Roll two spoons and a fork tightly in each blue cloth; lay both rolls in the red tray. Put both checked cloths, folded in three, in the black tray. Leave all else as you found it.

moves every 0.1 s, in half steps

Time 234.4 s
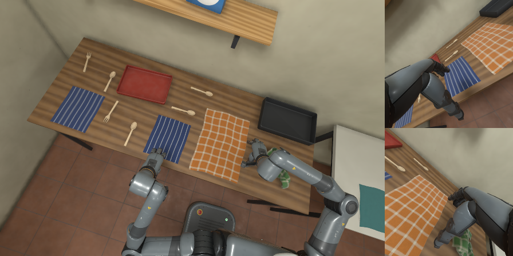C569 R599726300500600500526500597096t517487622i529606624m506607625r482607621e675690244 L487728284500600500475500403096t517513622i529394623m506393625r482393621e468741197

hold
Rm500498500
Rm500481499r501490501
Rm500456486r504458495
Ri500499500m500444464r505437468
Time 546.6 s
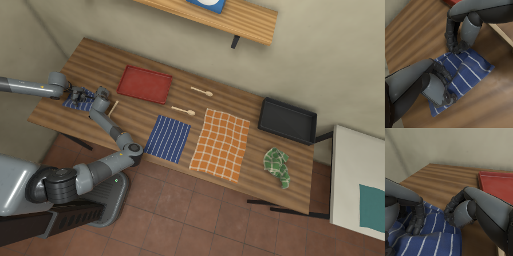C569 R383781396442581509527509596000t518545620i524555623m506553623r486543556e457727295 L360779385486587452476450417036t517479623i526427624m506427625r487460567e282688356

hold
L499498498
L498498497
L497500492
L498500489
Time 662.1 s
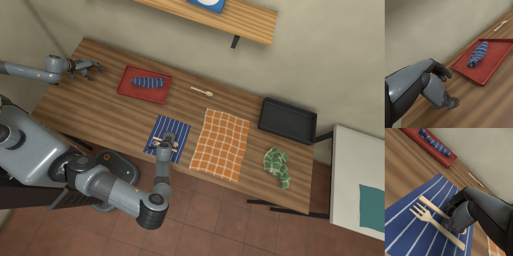C569 R495782327500600500524500597021t517528624i525565625m506565625r487540566e489673239 L388750416519598498444509418055t517489624i527417625m506417625r487460567e277687379

R500488500
R500476500
R498462501
R496452505
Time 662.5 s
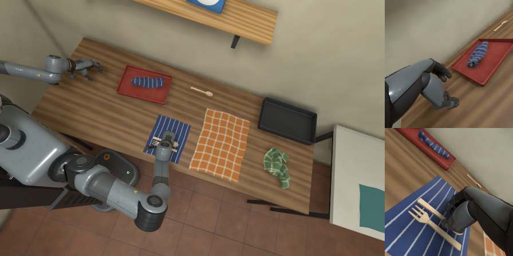C569 R495779327500600500524500597021t517528624i525565625m506565625r487540566e487670237 L388750416519598498444509418055t517489624i527417625m506417625r487460567e277687379

R493452516501502502500
R491460527502506503500
R489468535504508502500
R487476543505510504500
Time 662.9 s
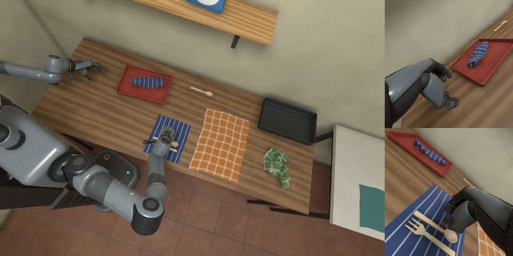C569 R494768332498600502527498596021t517528624i525565625m506565625r487540566e486668236 L388750416519598498444509418055t517489624i527417625m506417625r487460567e277687379

R486480546506510506500e513500525
R486480549505510504500
R486480549505510504500
R484484546505510504500
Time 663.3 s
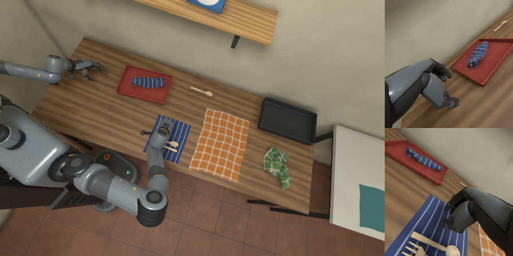C569 R490764343495600506535496594021t517528624i525565625m506565625r487540566e489668242 L388750416519598498444509418055t517489624i527417625m506417625r487459567e277687379

R485482547505510504500
R486480549505512504500
R486482546505512504500
R486482546507510503500
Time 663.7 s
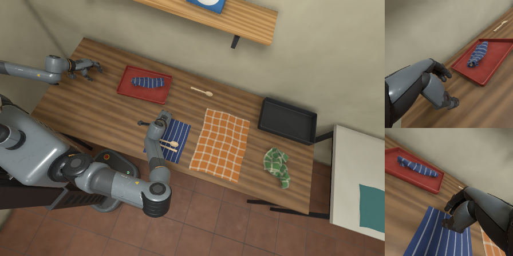C569 R487760353493599510543494590021t517528624i525565625m506565625r487540566e492670249 L388750416519598498444509418055t517489624i527417625m506417625r487460567e277687379

R485482547508510505500
R486482546506510506500
R488484541505508504500
R489486535504506502500
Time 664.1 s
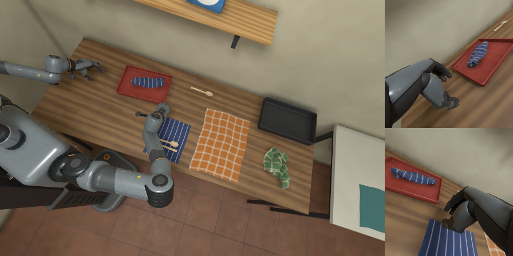C569 R485757362490598514548492587021t517528624i525565625m506565625r487540566e494671256 L388750416519598498444509418055t517489624i527417625m506417625r487460567e277687379

R491490524504506502500
R496492517
R498496508500502500500
hold
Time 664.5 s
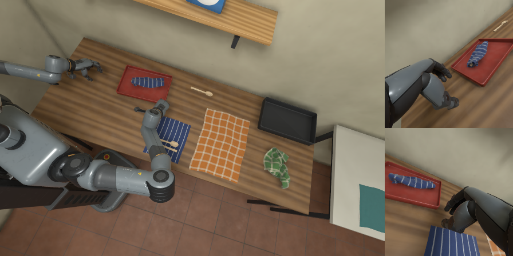C569 R483755368490598516552491585021t517528624i525565625m506565625r487540566e495672259 L388750416519598498444509418055t517489624i527417625m506417625r487460567e277687379

hold
hold
B496500500
B485500500
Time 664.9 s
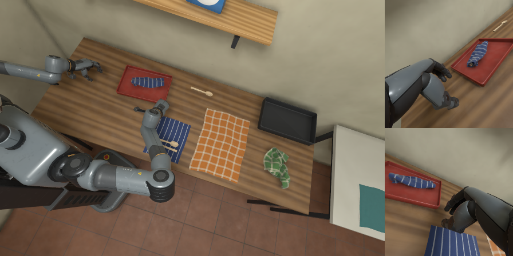C569 R483755367490598516552491585021t517528624i525565625m506565625r487540566e495672258 L388750416519598498444509418055t517489624i527417625m506417625r487459567e277687378

B469500500
B455500500
B447500500
B446500500
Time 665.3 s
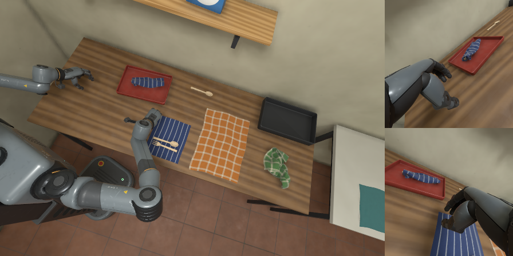C569 R471755350490598516552491585021t517528624i525565625m506565625r487540566e485672244 L376750399519598498444509418055t517489624i527417625m506417625r487459567e267687364

B451500500
L504504507498500501500 B461500500
B475500500
hold
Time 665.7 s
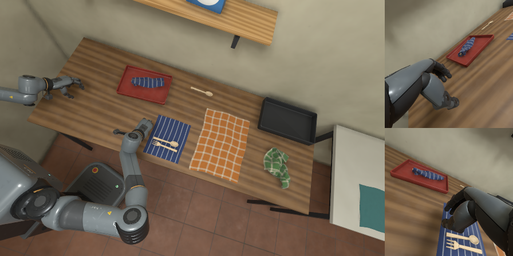C569 R463755338490598517552491585021t517528624i525565625m506565625r487540566e476672230 L368750387519598498444509418055t517489624i527417625m506417625r487459567e258687350

L503502505 B500500495
B502500487
B501500477
R501498494 B500500469
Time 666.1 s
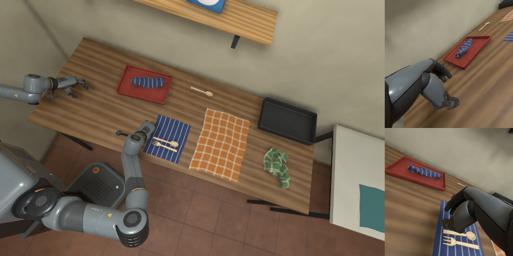C569 R468755334490598516555492583021t517528624i525565625m506565625r487540566e475672226 L374751387519598496441509420055t517489624i527417625m506417625r487459567e261687353

L500496493 B499500461
B499500455
R500502500 L503500501500502500500 B500500448
B500500442
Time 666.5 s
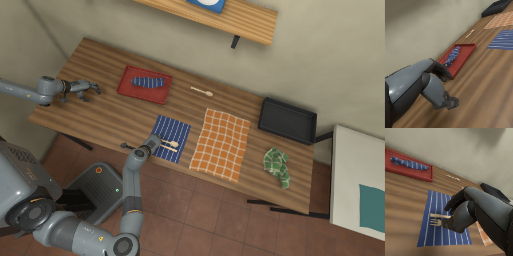C569 R476755318493598518565491576021t517528624i525565625m506565625r487540566e470672209 L390750382518598494431509428055t517489624i527417625m506417625r487459567e275687363

R502500499 B500500436
B500500431
B500500427
L501500497 B500500422
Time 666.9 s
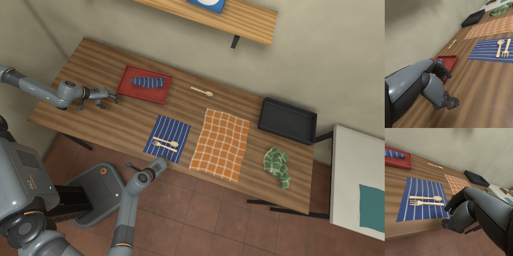C569 R487755287497598519580491559021t517528624i525565625m506565625r487540566e458672185 L418750369517598490416509446055t517489624i527417625m506417625r487459567e298687375

R500500500 B500500419
B500500417
B500500416
B500500415
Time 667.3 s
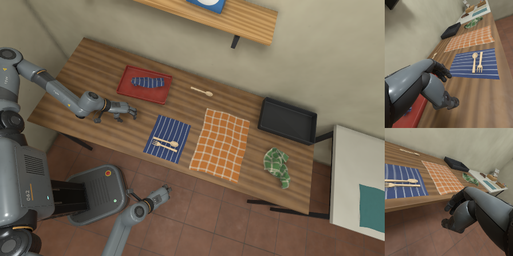C569 R491755251501598519592491537021t517528624i525565625m506565625r487540566e438672160 L444750348514598486406509468055t517489624i527417625m506417625r487459567e329687384

B500500415
B500500417
B500500419
B500500422
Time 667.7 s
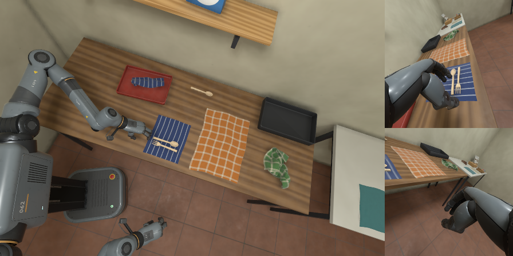C569 R486755216506598518599491514021t517528624i525565625m506565625r487540566e412672140 L464750321510598484401509492055t517489624i527417625m506417625r487459567e362687384

B500500426
B500500430
B500500435
B500500440
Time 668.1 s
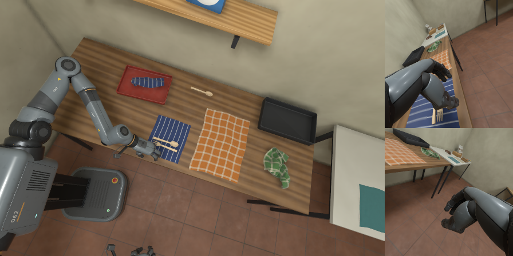C569 R475755188510598517599491493021t517528624i525565625m506565625r487540566e387672129 L475750295506598482401509513055t517489624i527417625m506417625r487459567e389687378

L499500503 B500500447
B500500455
R499500503 B500500462
B500500469
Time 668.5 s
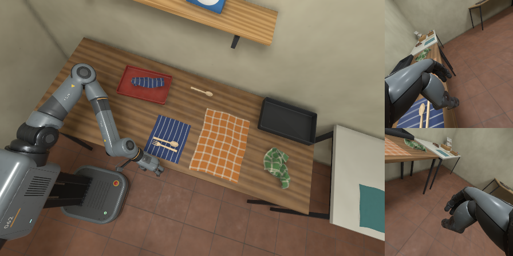C569 R466755172512598515598491480021t517528624i525565625m506565625r487540566e369672125 L480750279504598481404509526055t517489624i527417625m506417625r487459567e406687371

B500500477
R501500502 L501500502 B500500485
R502500503 L499500503
B504500499
